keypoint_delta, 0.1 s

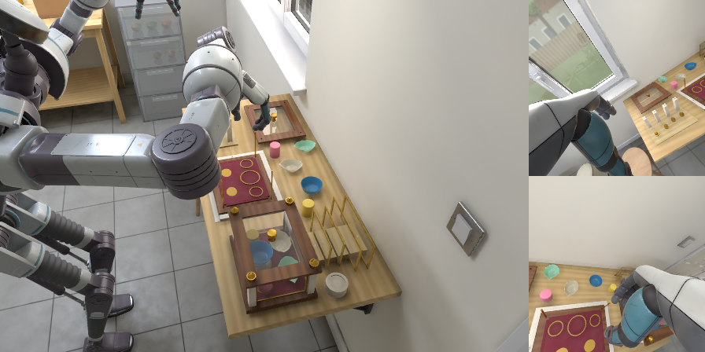R -43 744 1019, -15 99 6, 92 16 -35, 46, tips 22 22 153, 34 87 155, 9 90 155. L -398 622 1526, 0 100 0, -97 0 -25, 119, tips 21 14 152, 30 -130 154, 6 -130 154. Base. Camera 1067, 1 70 72, 100 -1 0

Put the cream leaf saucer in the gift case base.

R519530503515499508477496509t500510500i500491500m500489500 L500500500 B500500500
